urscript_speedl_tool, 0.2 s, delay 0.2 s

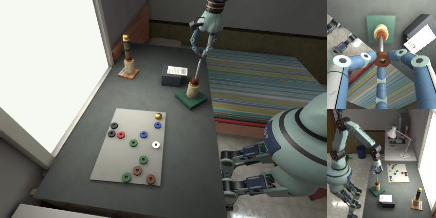R 179 301 601, -1 100 0, -11 -1 99, 25, tips 0 -19 146, 18 11 146, -18 10 145. Base. Camera 573, 4 74 67, 100 -5 0

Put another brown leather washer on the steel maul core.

speedl(in_tool([-0.001, -0.005, 0.043, 0.00, 0.00, 0.00]), a=5)
rq_move(238)
set_thumb([0.000, 0.000, 0.000])
set_index([0.000, 0.000, 0.000])
set_middle([0.000, 0.000, 0.000])
set_base([0.000, 0.000, 0.00])
